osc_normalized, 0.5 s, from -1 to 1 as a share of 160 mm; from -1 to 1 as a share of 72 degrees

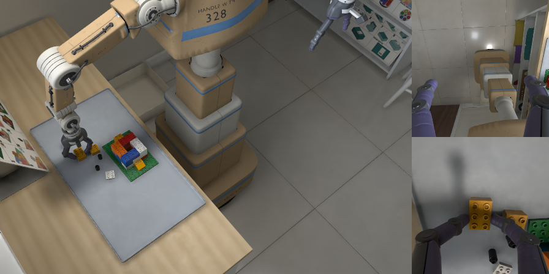R -15 -582 28, 0 1 -100, 7 100 1, 29, tips 0 -24 146, 0 22 147. L 383 143 538, 0 0 -100, 0 -100 0, 126, tips 0 75 146, 0 -74 147. Base. Camera 878 -799 1458, -39 38 -84, 62 78 6

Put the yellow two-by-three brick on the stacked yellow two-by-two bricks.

[0.087, 0.331, 0.374, -0.002, 0.001, 0.027, 0.84, 0.000, 0.183, -0.100, 0.000, -0.249, -0.157, 0.000, 0.000, 0.000, 0.000, 0.000, 0.000, -1.00, 0.000, 0.000, 0.000, 0.000, 0.000, 0.000, 0.000, 0.000, 0.000]
